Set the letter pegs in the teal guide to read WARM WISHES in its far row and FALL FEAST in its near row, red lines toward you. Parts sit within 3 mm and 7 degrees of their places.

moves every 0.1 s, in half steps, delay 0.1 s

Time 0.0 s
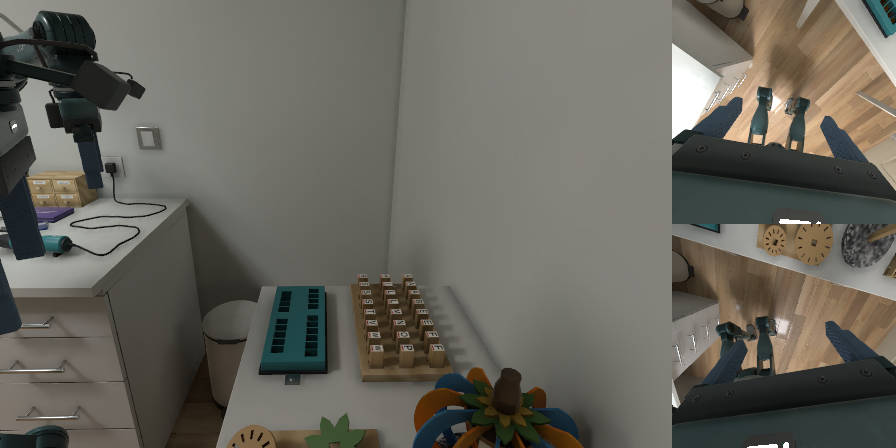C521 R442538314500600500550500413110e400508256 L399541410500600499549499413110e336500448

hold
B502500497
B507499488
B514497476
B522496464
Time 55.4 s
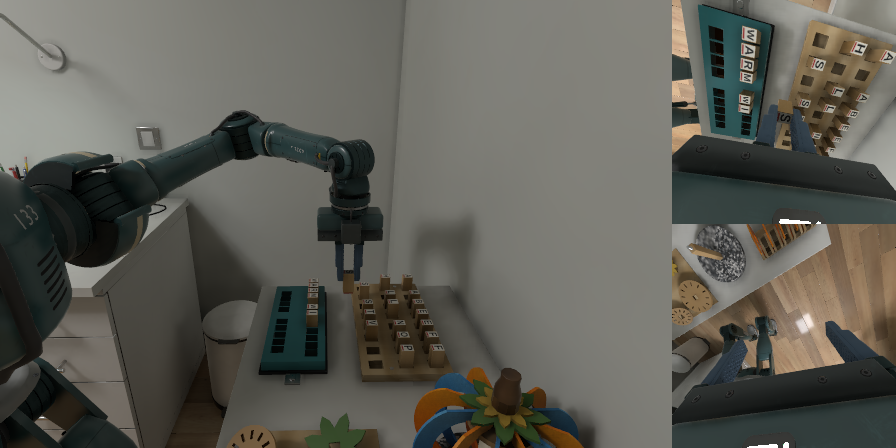C521 R450538238500600500479499402110e380508223 L503587403500600499600500504019e451530457

L440506442
L450514452
L461522465
L477530481
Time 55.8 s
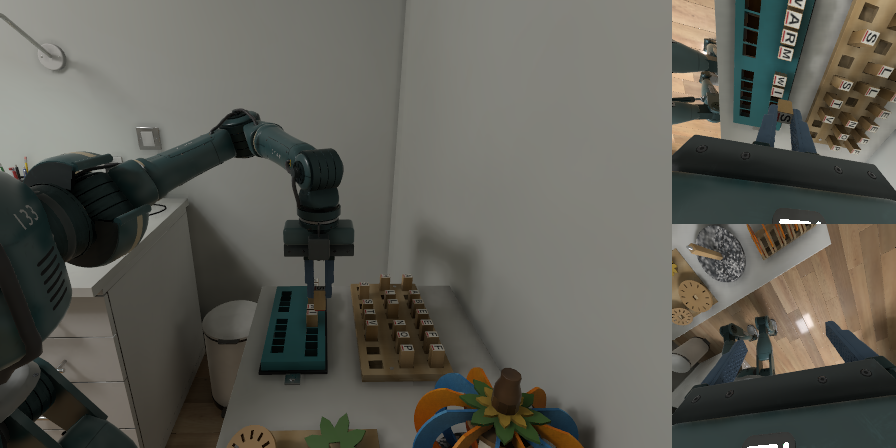C521 R450538238500600500479499402110e380508223 L492589392500600499600500504019e452529456

L488534494
L496530500
L498524502
L500514502
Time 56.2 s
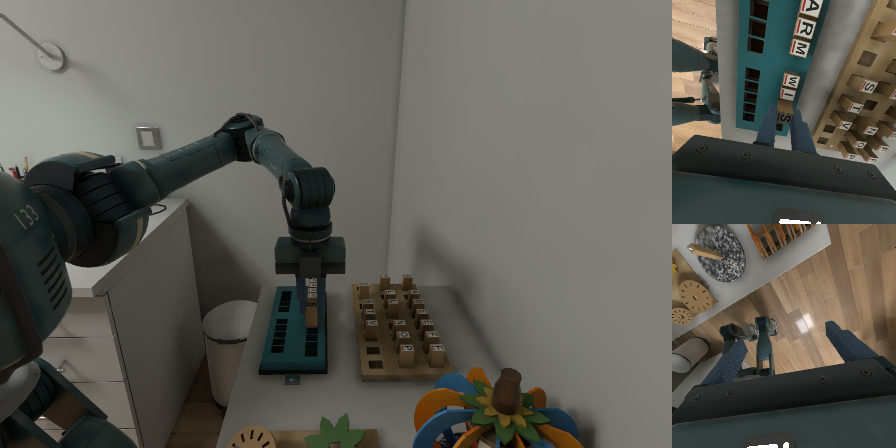C521 R450538238500600500479500402110e380508223 L491596392499600498600501504019e453531456

hold
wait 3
L500502500
L500504502
L500508502498500498500
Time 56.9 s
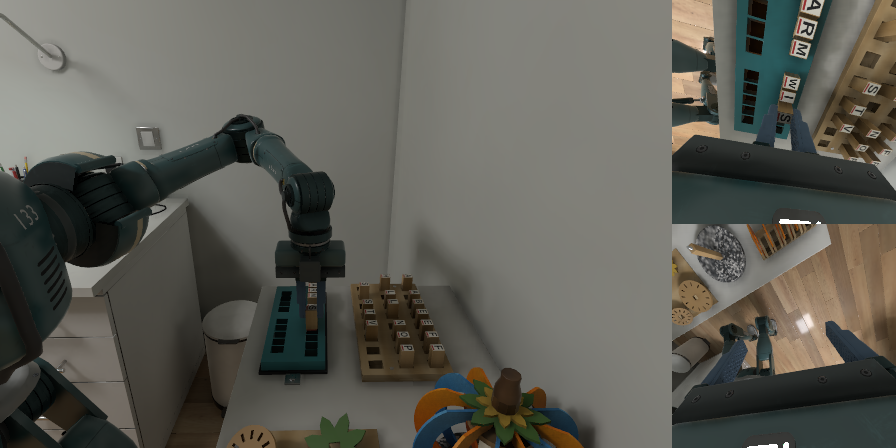C521 R450538238500600500479500402110e380508223 L491597392499600498600501504019e453532456

L500510500
L500512500500500500500
L500512500
L500512500
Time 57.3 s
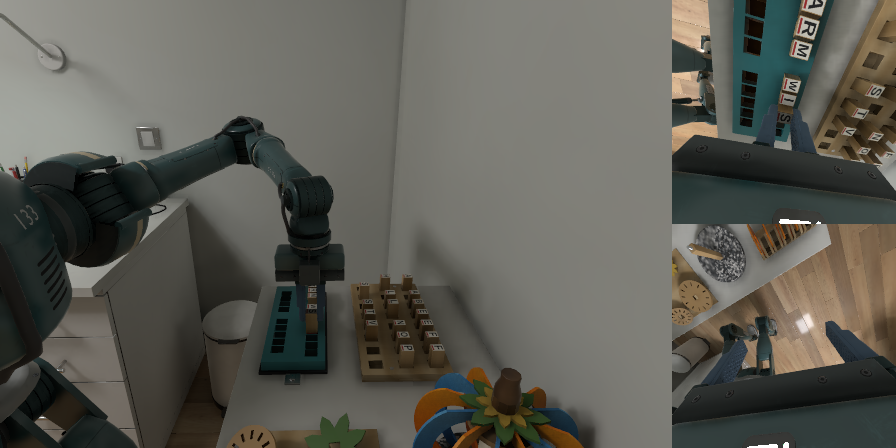C521 R450538238500600500479500402110e380508223 L491599392500600498600500504019e453533456

L500512500
L500510500
L500510500
L500508500
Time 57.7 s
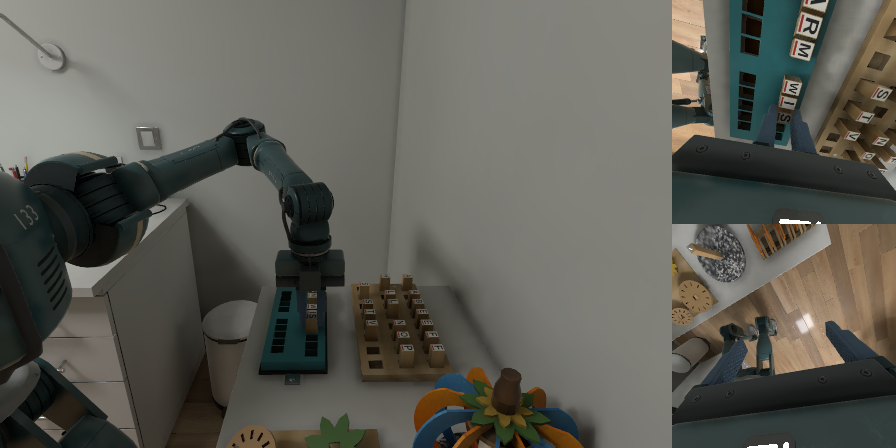C521 R450538238500600500479500402110e380508223 L491602392500600498600500504019e453533456

hold
hold
L500502500500500500510
hold
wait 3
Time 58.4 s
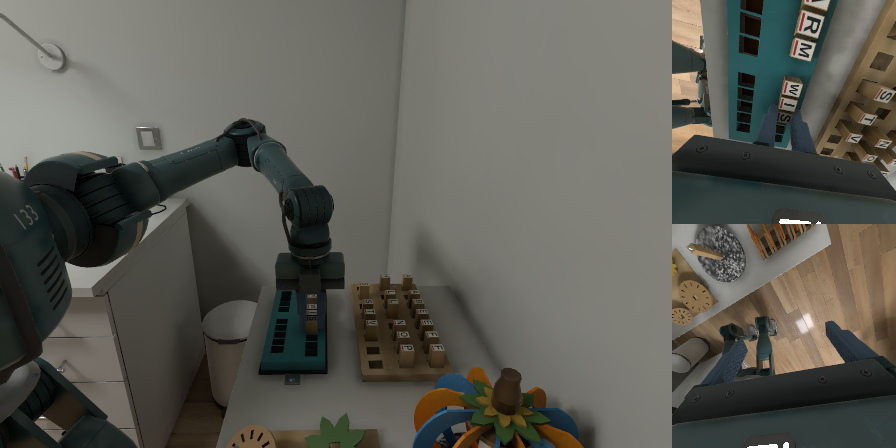C521 R450538238500600500479500402110e380508223 L491602392500600498600500504021e453534456

hold
L500496500500500500503
L500486500e496488500
L500474500
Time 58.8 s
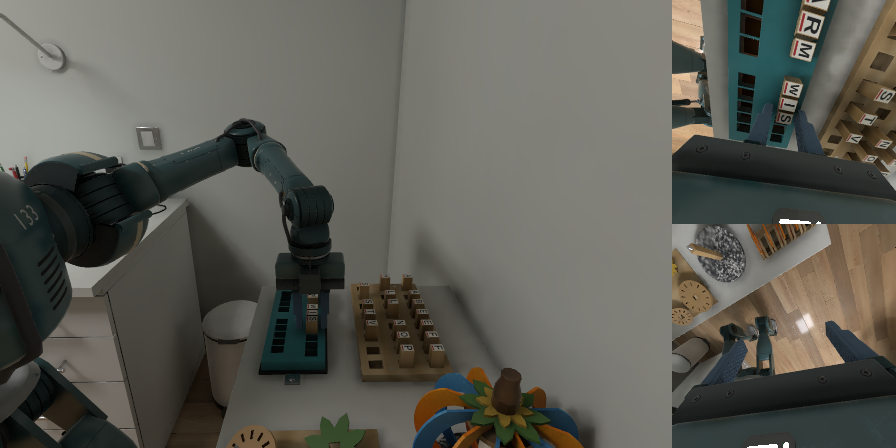C521 R450538238500600500479499402110e380508223 L491601392500600498600500504032e453533456

L506464504
L513460515
L527470531
L540484546
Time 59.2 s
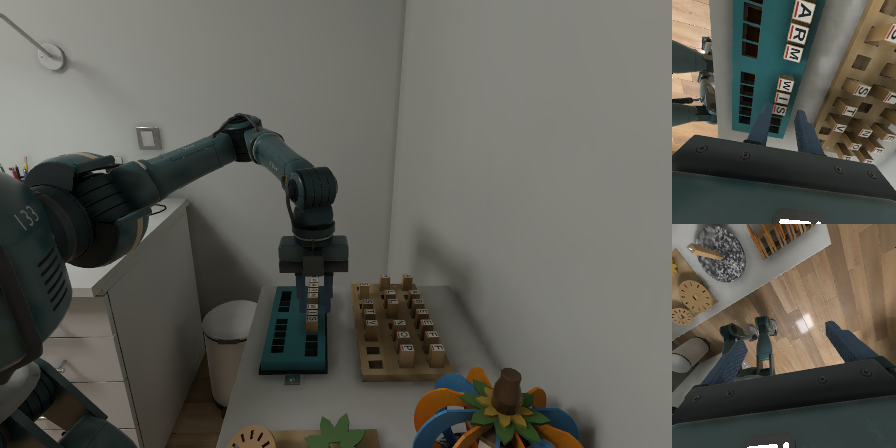C521 R450538238500600500479500402110e380508223 L494594395500600498600500504032e451531457

L554494558
L560500564
L562500566502500500500
L562500566e502498498
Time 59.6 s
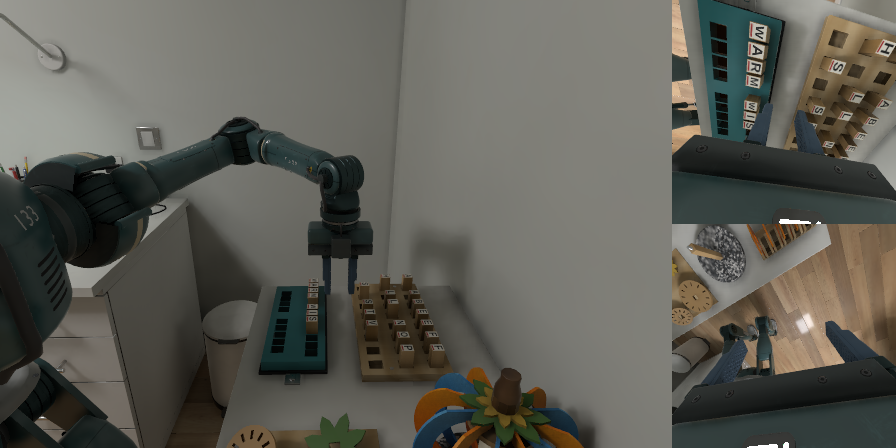C521 R450538238500600500479500402110e380508223 L506593409500600498600500504032e450534459

L562500564
L560500564
L558504562
L556506558
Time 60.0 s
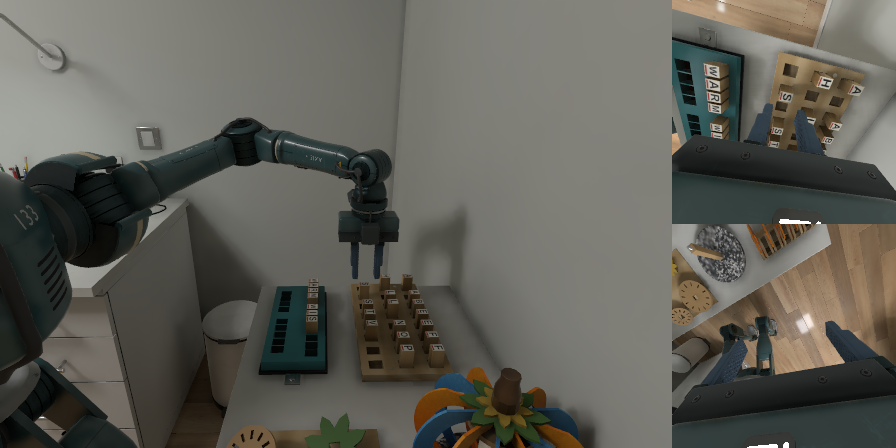C521 R450538238500600500479500402110e380508223 L519593424500600498600500504032e452534457

L546510548
L533512535
L519512521
L510510510
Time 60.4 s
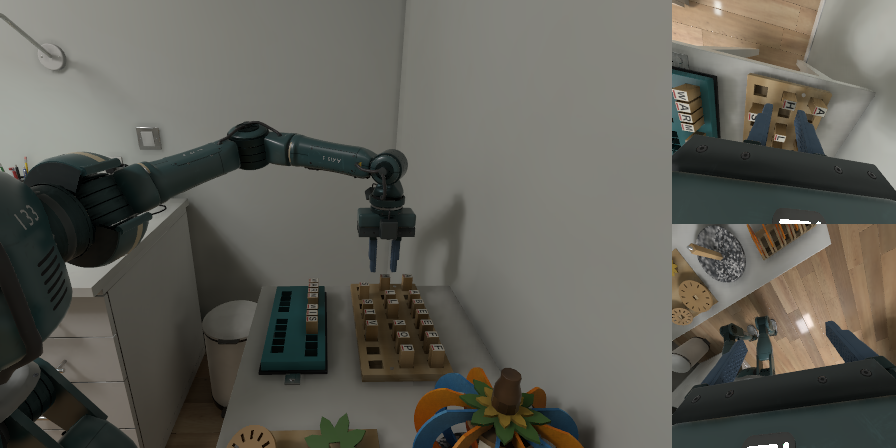C521 R450538238500600500479500402110e380508223 L527596432500600498600500504032e455535455

L504506504
hold
L500502500
hold
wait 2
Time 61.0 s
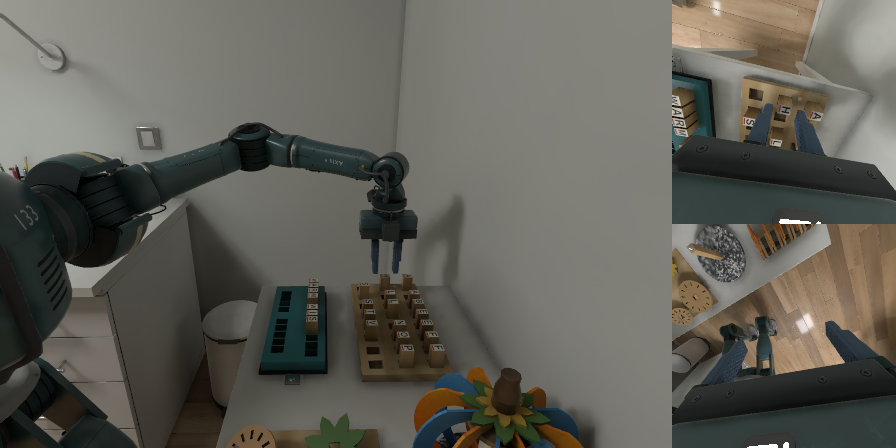C521 R450538238500600500479500402110e380508223 L527597432500600498600500504032e456536454

L500510500
L500520498
L500524500
L500524500500500500495
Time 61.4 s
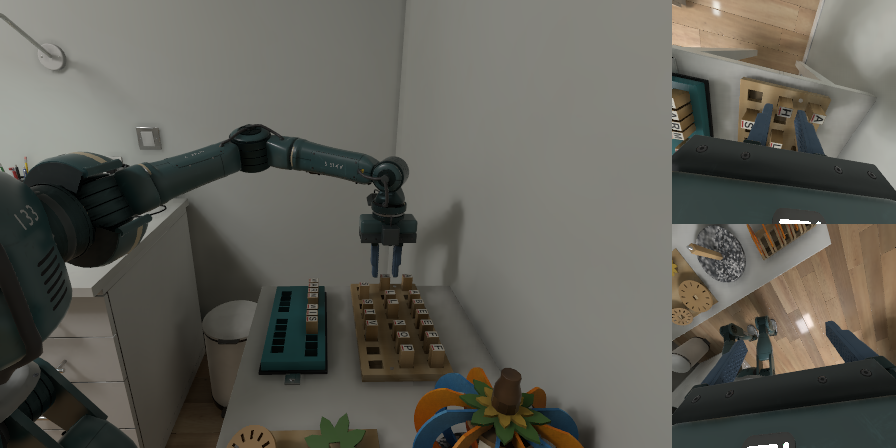C521 R450538238500600500479500402110e380508223 L527601432500600498600500504032e456537454

L500518500
L500510500
hold
hold
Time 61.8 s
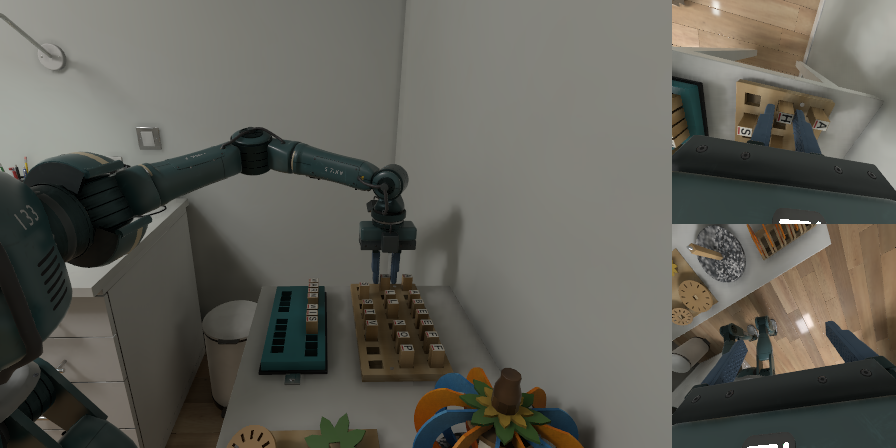C521 R450538238500600500479500402110e380508223 L527603432500600499600500504027e456538454

L500500500500500500485
hold
hold
hold
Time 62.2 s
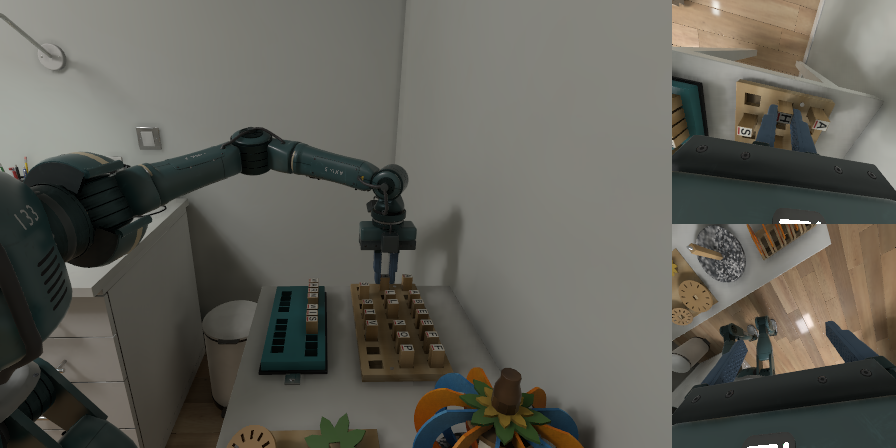C521 R450538238500600500479500402110e380508223 L527602432500600499600500504019e456538454

L500498500500500500491
L500484500
L500466500e500480496
L498444498e496476498
L492430490e494476500
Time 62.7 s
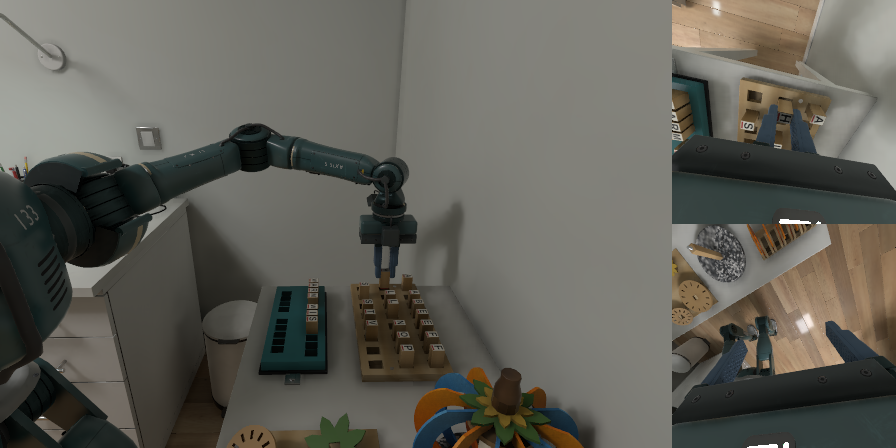C521 R450538238500600500479500402110e380508223 L527593432500600498600500504019e456534454

L475442471
L460462448
L448484434
L441496426
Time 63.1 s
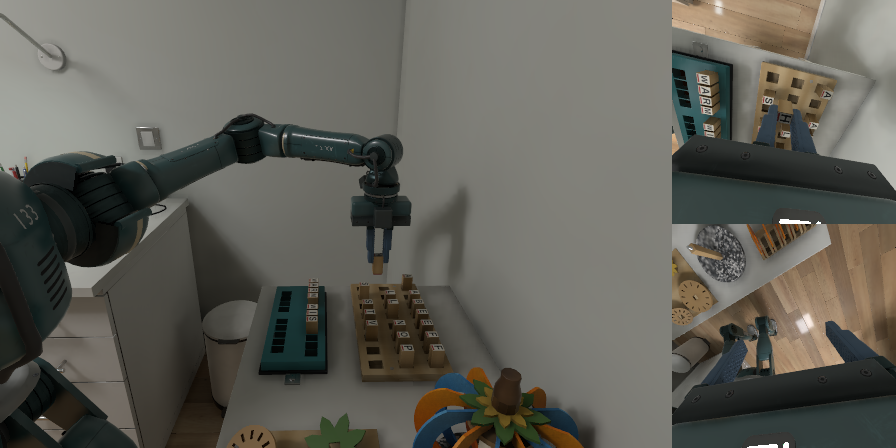C521 R450538238500600500479500402110e380508223 L519587422500600499600500504019e452531456

L437500424
L437500422
L439500422e500486494
L439502424e504484490
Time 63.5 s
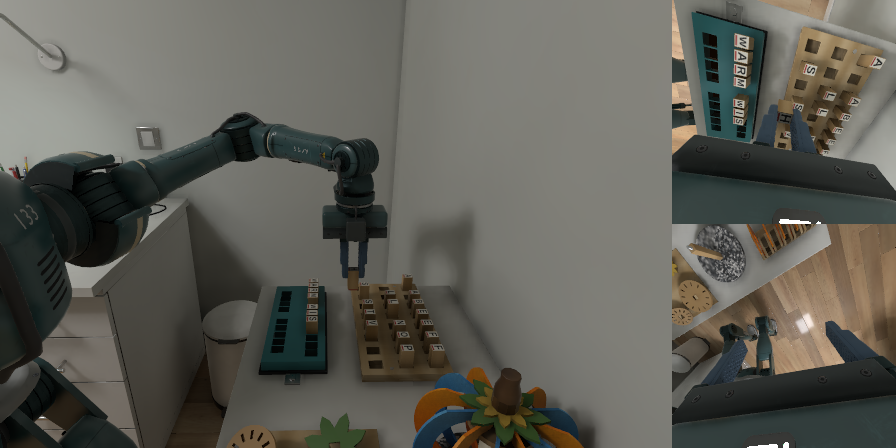C521 R450538238500600500479499402110e380508223 L504587403500600499600500504019e452530456

L441502426e509484486
L445506430e513484482
L454514442
L466520457
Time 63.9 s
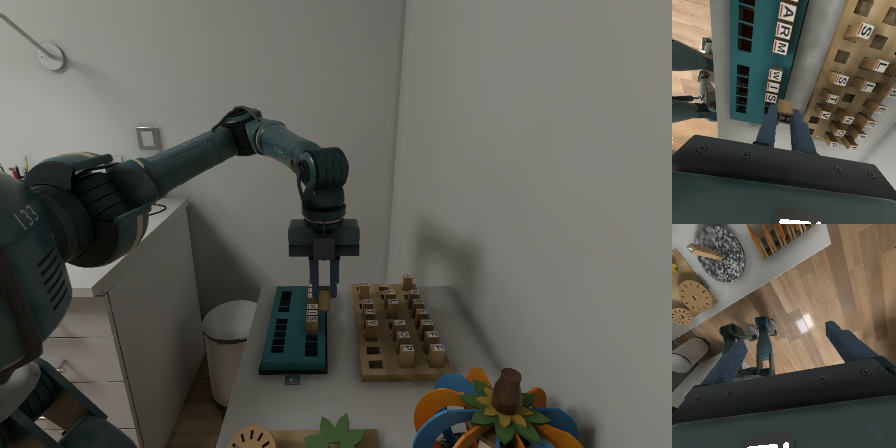C521 R450538238500600500479499402110e380508223 L493589389500600499600500504019e454527453

L479530477
L490534494
L498530502
L498522502
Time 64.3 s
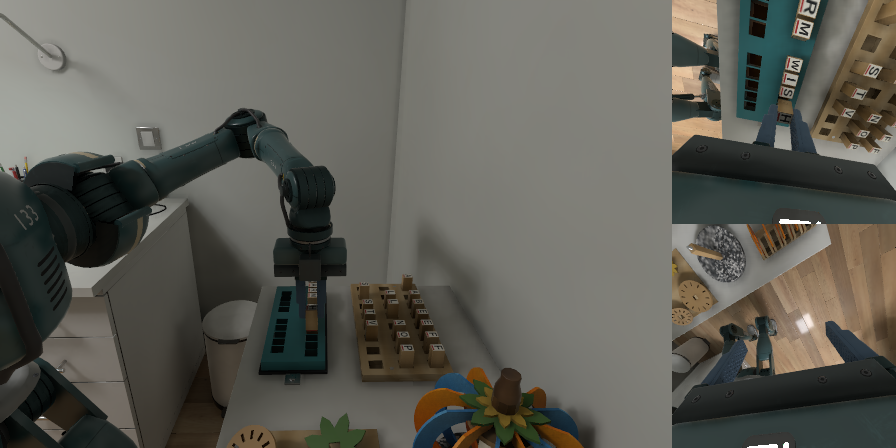C521 R450538238500600499479499402110e380508223 L491595387500600499600500504019e456529452

L500514502
hold
hold
L500500500
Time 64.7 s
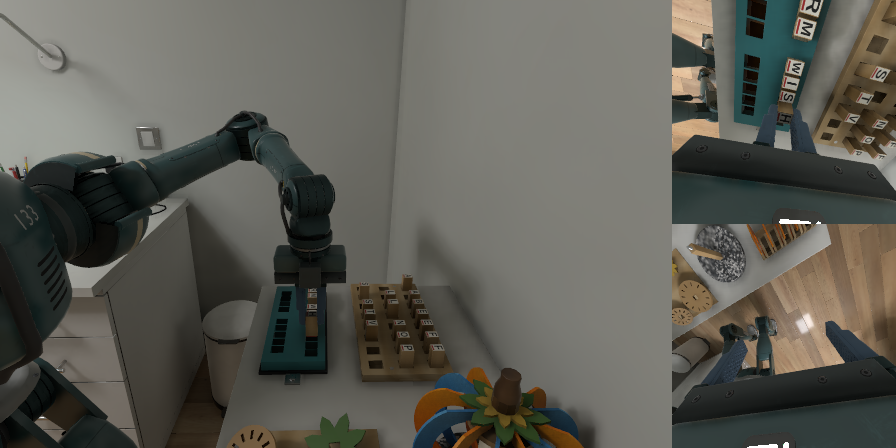C521 R450538238500600500479500402110e380508223 L491596387500600499600500504019e456529452

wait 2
L500502500
L498506500498500500500
L498508500
L500510500
L500510500
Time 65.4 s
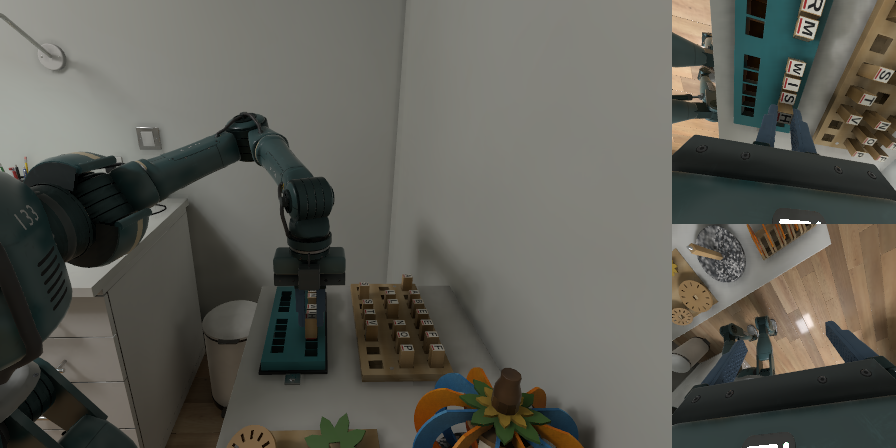C521 R450538238500600500479500402110e380508223 L491598387500600498600500504019e456530453

L500510500
L500512500
L500512500
L500512500
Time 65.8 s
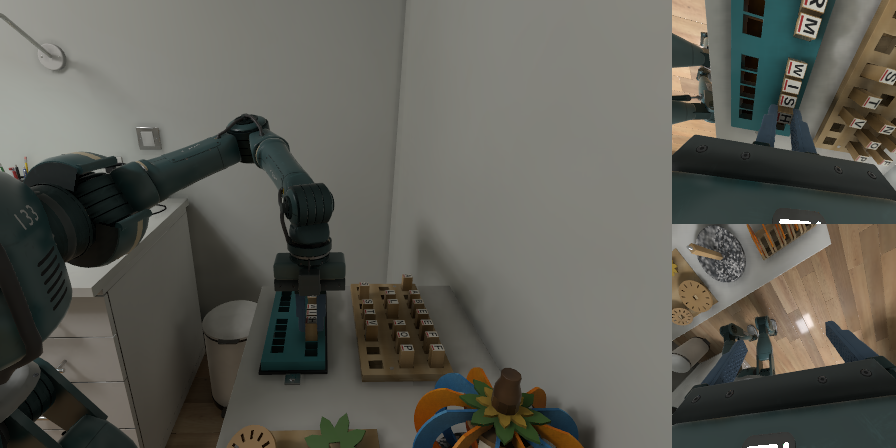C521 R450538238500600500479500402110e380508223 L491600387500600498600500504019e456531453

L500512500
L500508500
hold
hold
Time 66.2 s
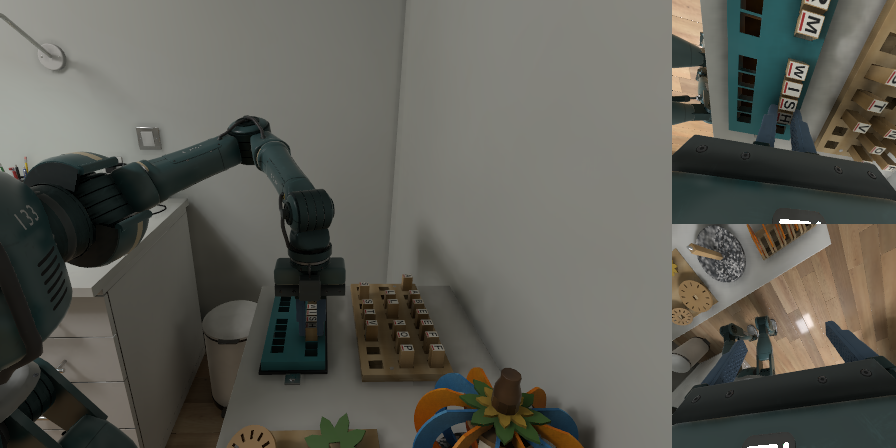C521 R450538238500600500479500402110e380508223 L491602387500600498600500504019e456532453

L500500500500500500510
hold
hold
hold
L500498500500500500503
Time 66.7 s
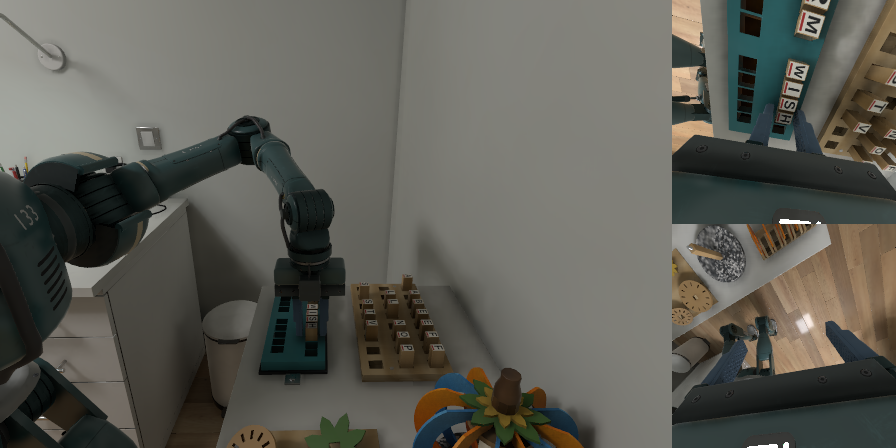C521 R450538238500600500479500402110e380508223 L491602387500600498600500504029e456532453

L500488500
L502474500
L508464500
L518460501e498480494
